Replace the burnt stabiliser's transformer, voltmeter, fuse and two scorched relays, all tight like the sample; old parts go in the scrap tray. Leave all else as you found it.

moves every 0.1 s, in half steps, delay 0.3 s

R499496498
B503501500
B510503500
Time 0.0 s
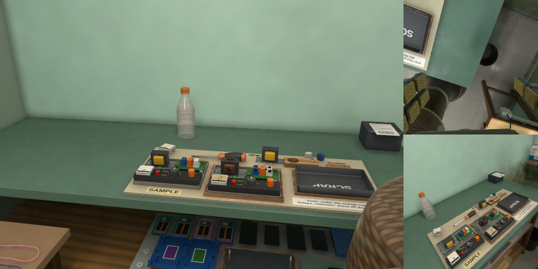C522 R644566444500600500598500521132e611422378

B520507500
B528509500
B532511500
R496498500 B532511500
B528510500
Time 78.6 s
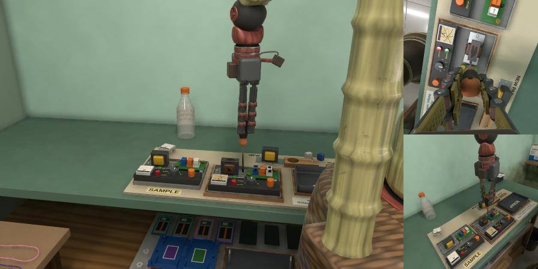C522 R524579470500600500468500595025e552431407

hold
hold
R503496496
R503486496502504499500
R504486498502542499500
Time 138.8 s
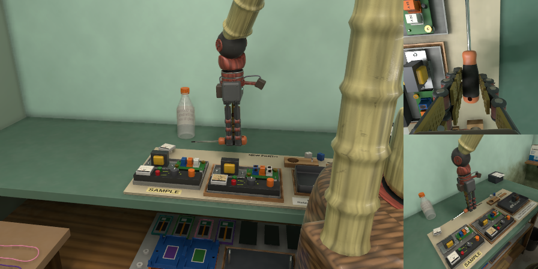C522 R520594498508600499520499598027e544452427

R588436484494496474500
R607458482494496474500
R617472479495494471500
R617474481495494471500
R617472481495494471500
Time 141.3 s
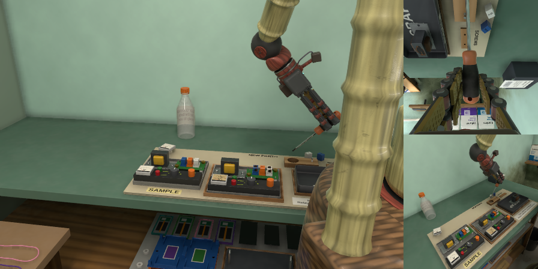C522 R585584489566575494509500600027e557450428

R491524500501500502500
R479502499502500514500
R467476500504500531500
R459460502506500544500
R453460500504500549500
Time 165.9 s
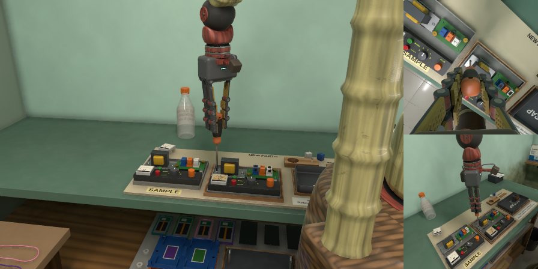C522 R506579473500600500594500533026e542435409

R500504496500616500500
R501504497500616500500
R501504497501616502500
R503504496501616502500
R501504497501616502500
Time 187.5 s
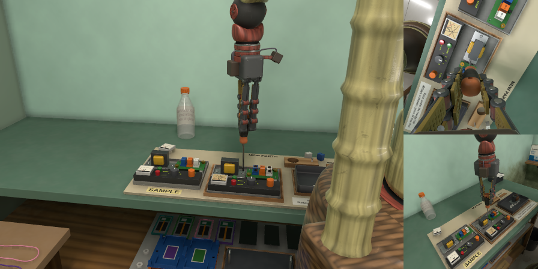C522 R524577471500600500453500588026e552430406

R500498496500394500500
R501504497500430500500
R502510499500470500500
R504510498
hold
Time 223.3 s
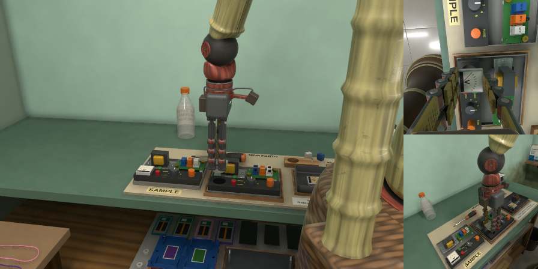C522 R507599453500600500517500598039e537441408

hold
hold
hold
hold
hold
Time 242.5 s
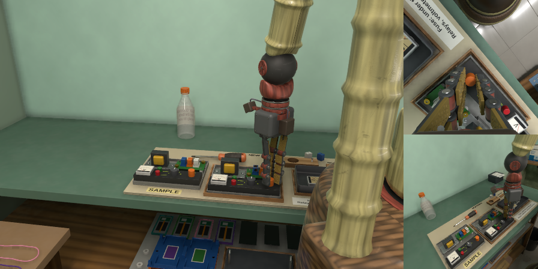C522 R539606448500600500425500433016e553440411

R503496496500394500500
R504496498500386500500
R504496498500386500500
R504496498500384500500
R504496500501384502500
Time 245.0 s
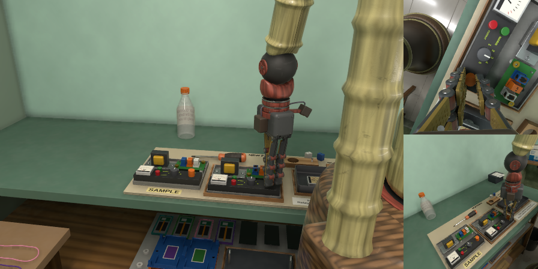C522 R539606448500600500458500591015e553440411

R501496497501388502500
R501492497501420502500
R501488497500464500500
R502488499500492500500
hold
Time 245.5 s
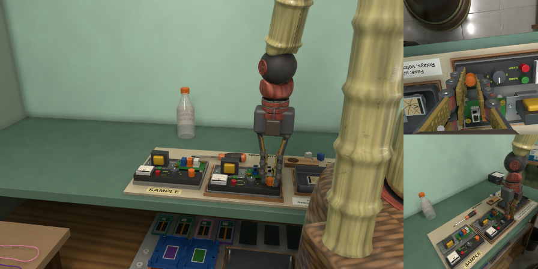C522 R539606448500600500400500507015e553440410

hold
hold
R503480496
R506466495
R528466484
R554486470
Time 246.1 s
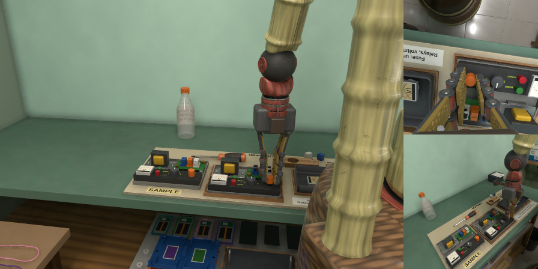C522 R539604448500600500400500499015e554438409

R574518456
R577544456
R557560466
R531558481
R510544493
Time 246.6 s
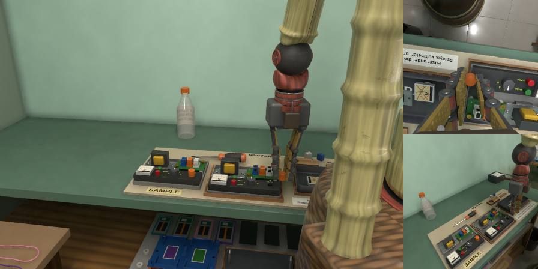C522 R549602442499600500400499499015e561436408

R503526496500500500510
R501510497
hold
hold
hold
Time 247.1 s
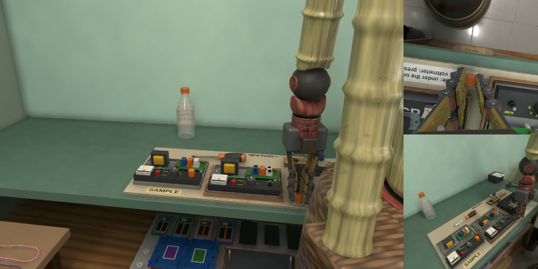C522 R555614439500600500400500499015e562443414

hold
hold
hold
R500472500
R497448504500500500487
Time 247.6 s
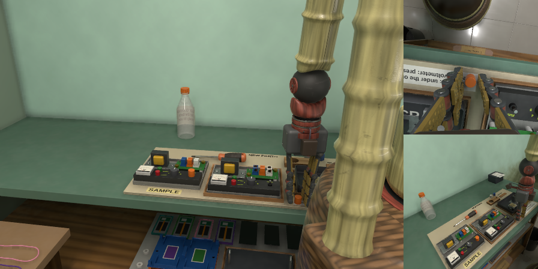C522 R555614439500600500400500499025e562444414

R480422514
R463414524
R442416541
R434434547
R443468538
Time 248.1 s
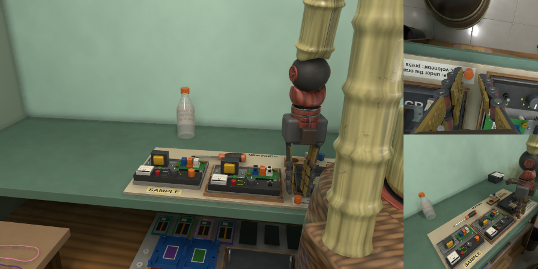C522 R553604440500600500400500499025e561434406

R465498524
R485510510
R495504504
hold
hold
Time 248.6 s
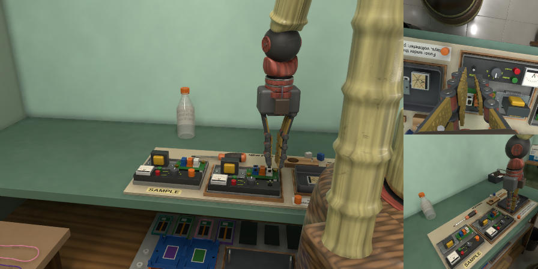C522 R540594449500600500400500499012e556432404

R503498496
hold
hold
hold
R502510499
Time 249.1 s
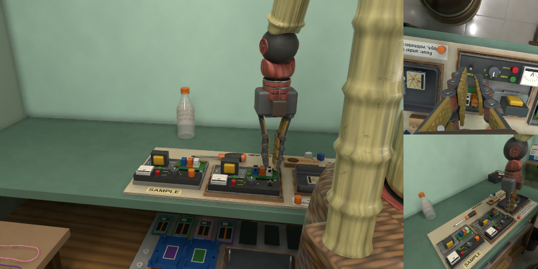C522 R539595449500600500400500499012e556433405

R502524499
R501536497
R502538499
R502536499
R504530498
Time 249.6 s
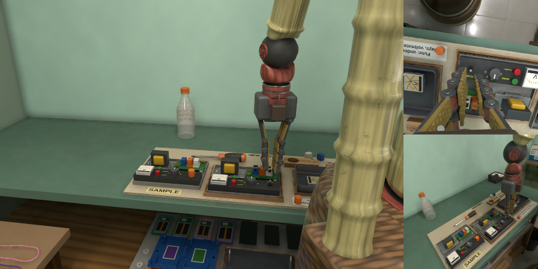C522 R539598449500600500400500499012e555434407

R503514496
hold
R502496499
R502498499502500499494
hold
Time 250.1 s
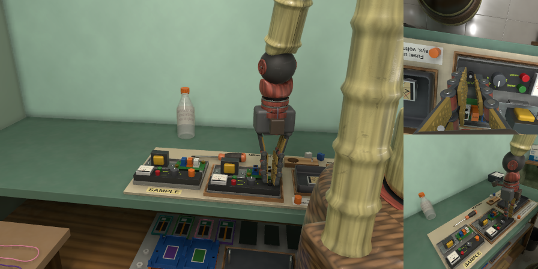C522 R539606449500600500400500499012e553440412

R502496499500500500500
R504496498
hold
hold
hold
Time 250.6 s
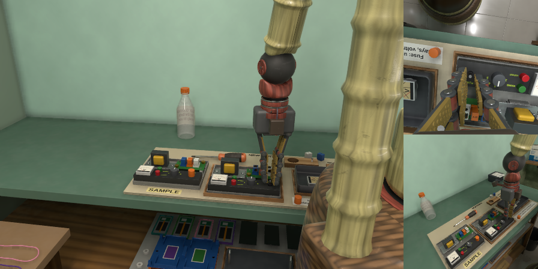C522 R539606449500600500400500499007e553440412

hold
R502482499500500500497
R502466499
R502452499
R509450500500508500500
R532460516500540500500
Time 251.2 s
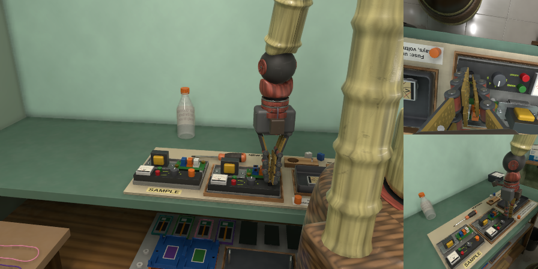C522 R539605449500600500400500499004e553440411

R557476535500576500500
R575494546500598500500
R579504549500604500500
R580508546500604500500
R577510545500604500500
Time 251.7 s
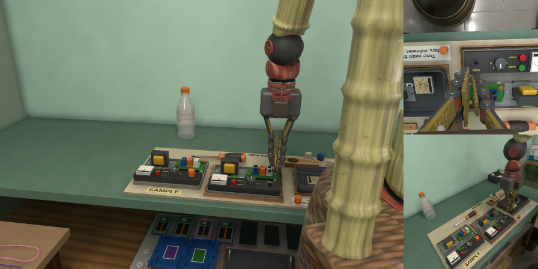C522 R544596452500600500403500524004e559433407

R573522540501600497500
R565534538501590497500
R542546522501556497500
R520548508502524499500
R504540498
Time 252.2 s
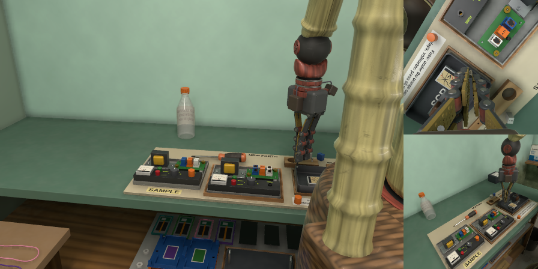C522 R563599465499600500458500591004e570438415

R498524496502500499507
R498508496
hold
R501502497
hold
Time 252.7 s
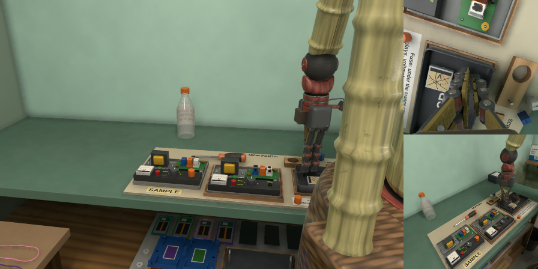C522 R569609468500600500483500599004e572446422

hold
hold
hold
hold
hold
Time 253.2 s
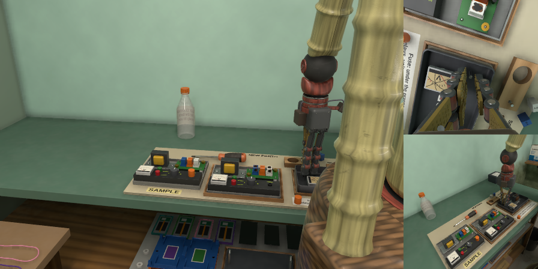C522 R569610468500600500483500599013e572446423

R503474501
R506452508
R520434533
R535436554
R545450580
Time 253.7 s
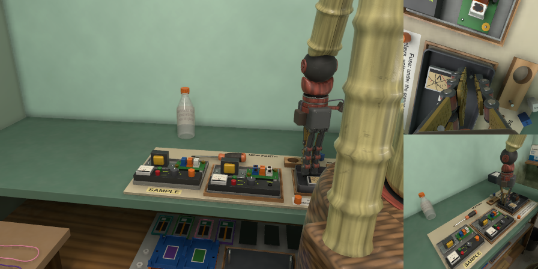C522 R569607469500600500483500599013e573443420

R551474587
R539502568
R525516539
R510516511
R504504503
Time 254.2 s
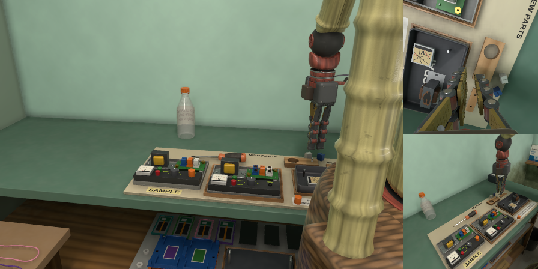C522 R577596483500600500483500599013e577442422

hold
hold
hold
hold
hold
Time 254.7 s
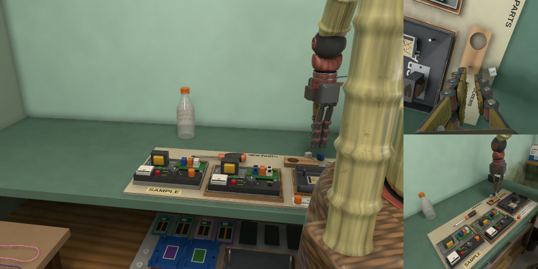C522 R580599489500600500483500599013e579446426

hold
R498498496
hold
R498498496
hold
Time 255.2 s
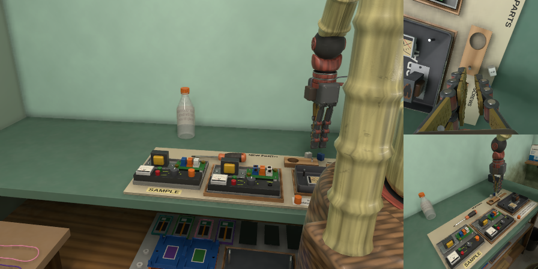C522 R580599489500600500483500599013e579446426

hold
R501510497
R501524497
R500536496
R499538498500500500500
R498536496
R501528497
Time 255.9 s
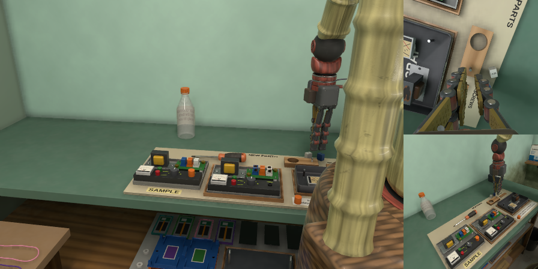C522 R580603489500600500483500599013e579449428

R501514497
hold
R499496498
R499494498500500500493
hold
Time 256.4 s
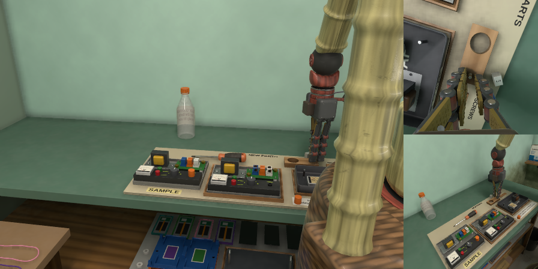C522 R580611489500600500483500599013e579453431

hold
hold
hold
hold
hold
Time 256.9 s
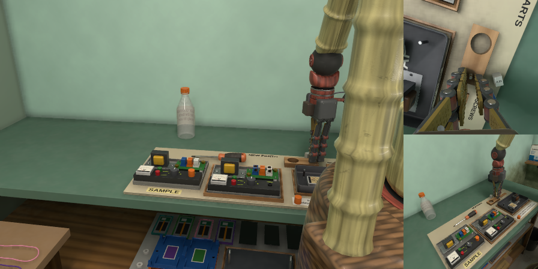C522 R580610489500600500483500599013e579453431

hold
R500498500500500500497
hold
hold
hold
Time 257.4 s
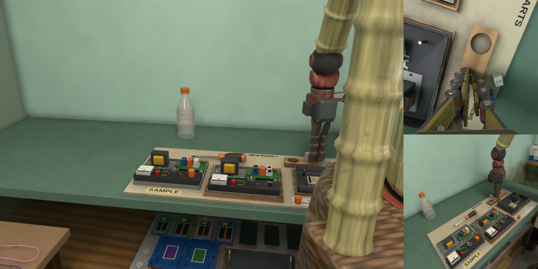C522 R580610489500600500483500599004e579453431

hold
R501482497
R501466497
R497450495
R489444487502498499500
